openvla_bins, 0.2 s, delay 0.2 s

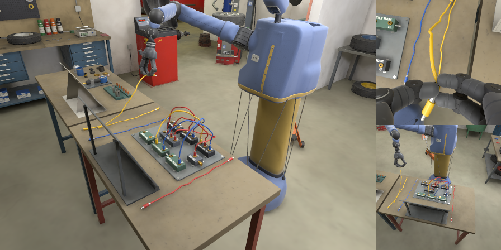R -257 -314 1640, -15 94 29, -69 -31 66, 0, tips 0 -10 158, 15 7 160, -15 6 158. Base. Camera 830, 1 -86 -51

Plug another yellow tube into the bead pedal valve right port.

139 127 87 110 115 137 0 128 128 128 128 128 128 128 128 128 128 128 128
